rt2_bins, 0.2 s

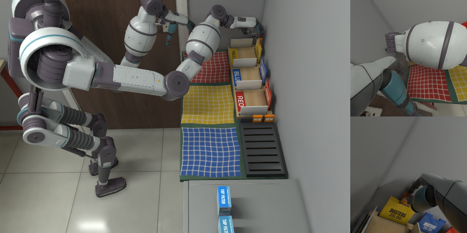R 1022 -150 146, 40 -23 -89, 74 -50 46, 0, tips 26 73 143, 30 98 157, 7 50 80. L 654 -28 202, 0 0 -100, -100 0 0, 119, tips 21 14 152, 30 -130 154, 6 -130 154. Base. Camera 192 -1179 1125, 20 59 -78, 91 -41 -8

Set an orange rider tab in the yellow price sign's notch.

0 128 128 126 128 128 128 255 128 128 128 128 128 128 128 128 128 128 128 128 128 128 128 0 128 128 128 128 128 128 128 128 128 128 128 128
